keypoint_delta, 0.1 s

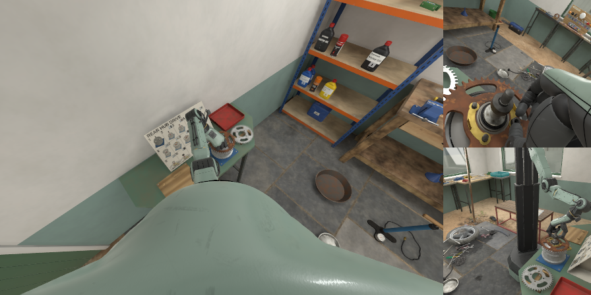R -17 830 537, 9 99 11, 80 0 -59, 5, tips 22 39 129, 24 73 131, 8 54 85, -13 49 75. Base. Head -3 58. Camera 973, 0 85 53, 100 0 0

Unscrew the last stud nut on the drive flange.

R497501503511500496498500495t500501500i500499500m500499504r500499504 B500500500
